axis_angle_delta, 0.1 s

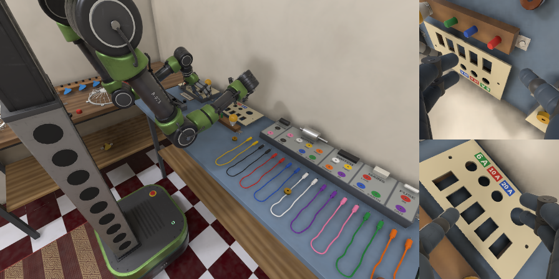R 650 -101 905, 62 40 -68, 74 -59 33, 69, tips 0 -44 146, 12 42 147, -12 43 147. L 569 58 899, 36 -52 -78, 3 84 -55, 69, tips 0 44 145, 12 -42 147, -12 -42 147. Base. Camera -30 -709 1413, 48 58 -65, 77 -64 0

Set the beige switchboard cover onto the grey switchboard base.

right position: 2.6 -5.3 -0.1; rotation: 0.46 0.66 -0.60 30.4; gripper: 6.9; thumb: 0.0 -0.1 0.0; index: 0.0 0.0 0.0; middle: 0.0 0.1 0.1
left position: 7.8 -1.5 -1.4; rotation: 0.67 -0.65 -0.37 9.5; gripper: 7.0; thumb: 0.0 0.1 0.0; index: 0.0 0.0 0.0; middle: 0.0 0.0 0.0
